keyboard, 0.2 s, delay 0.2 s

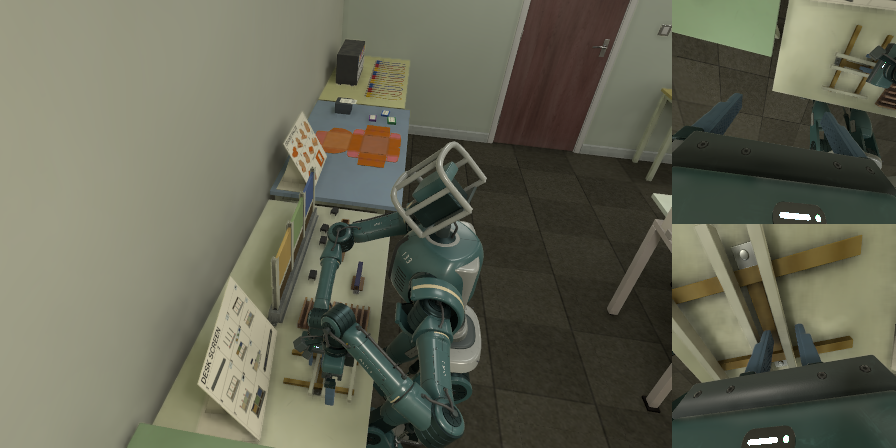R 3 1313 1026, 0 100 0, -99 0 16, 32. L 45 990 724, 0 100 0, 16 0 99, 110. Base. Camera 1342, 3 58 81, 100 -5 0

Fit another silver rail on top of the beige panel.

R> x32
